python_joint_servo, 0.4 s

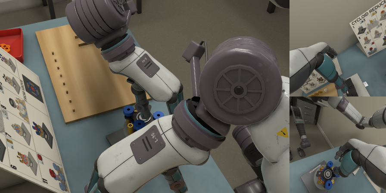R joints 134 32 -91 104 129 -70 -57, 605 61 949, -1 1 -100, -56 83 1, 30, tips 21 33 153, 34 83 154, 9 83 154. L joints 112 56 -48 115 65 -97 47, 734 276 1047, 0 0 -100, -100 0 0, 119, tips 22 14 152, 30 -130 154, 6 -130 154. Torso joints 284. Camera 824 529 1538, -27 -65 -72, -93 37 1
right.servo_j([2.342, 0.556, -1.584, 1.812, 2.244, -1.216, -1.002])
right.gripper.move(0.030)
right.move_thumb(0.021, 0.033, 0.153)
right.move_index(0.034, 0.083, 0.154)
right.move_middle(0.009, 0.083, 0.154)
left.servo_j([1.948, 0.985, -0.838, 2.005, 1.134, -1.693, 0.816])
left.gripper.move(0.119)
left.move_thumb(0.022, 0.014, 0.152)
left.move_index(0.030, -0.130, 0.154)
left.move_middle(0.006, -0.130, 0.154)
torso.move(0.284)

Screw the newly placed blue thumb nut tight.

right.servo_j([2.326, 0.606, -1.586, 1.871, 2.222, -1.206, -0.990])
right.move_thumb(0.022, 0.033, 0.153)
left.servo_j([1.947, 0.986, -0.838, 2.003, 1.135, -1.691, 0.814])
